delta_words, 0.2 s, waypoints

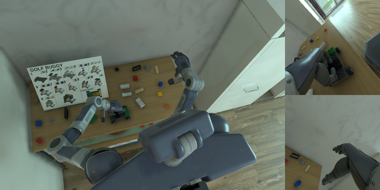R 264 936 699, -7 87 49, -21 -50 84, 96, tips 15 -12 123, 21 106 124, 4 106 125, -13 107 122, -28 104 102. L -61 1236 514, 1 100 1, -95 1 -30, 8, tips 18 -32 105, 18 -64 106, 7 -44 65, -10 -42 58, -22 -40 53. Base. Camera 1268, 8 88 47, 100 -9 0

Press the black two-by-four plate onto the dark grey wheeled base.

R left 1 away 1 tipaway 0t500500500i500500500r500500500 L left 4 near 2 tipleft 1 close 8t500498501i501506500m500500500r500500500l501500502
